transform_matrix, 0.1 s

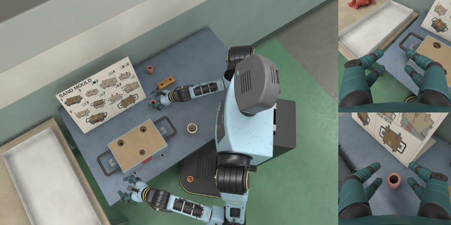R 446 -203 939, 78 0 -63, 0 -100 0, 53, tips 19 -35 131, 19 35 131, -19 35 131, -19 -35 131. L 475 300 1083, 77 -14 -62, -17 -99 0, 42, tips 19 29 131, 19 -29 131, -19 -29 131, -19 29 131. Base. Camera 267 363 2324, 5 -34 -94, -99 -15 0
right matrix: 0.626 -0.004 0.779 0.446 -0.006 -1.000 0.000 -0.203 0.779 -0.004 -0.626 0.939; gripper: 0.053; thumb: 0.019 -0.035 0.131; index: 0.019 0.035 0.131; middle: -0.019 0.035 0.131; ring: -0.019 -0.035 0.131
left matrix: 0.609 -0.172 0.774 0.475 -0.106 -0.985 -0.135 0.300 0.786 0.000 -0.618 1.083; gripper: 0.042; thumb: 0.019 0.029 0.131; index: 0.019 -0.029 0.131; middle: -0.019 -0.029 0.131; ring: -0.019 0.029 0.131
base: 0.000 0.000 0.000

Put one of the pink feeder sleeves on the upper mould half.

right matrix: 0.626 -0.004 0.780 0.454 0.002 -1.000 -0.006 -0.201 0.780 0.005 -0.626 0.918; gripper: 0.054
left matrix: 0.609 -0.172 0.774 0.475 -0.105 -0.985 -0.136 0.300 0.786 0.001 -0.618 1.083; index: 0.019 -0.028 0.131
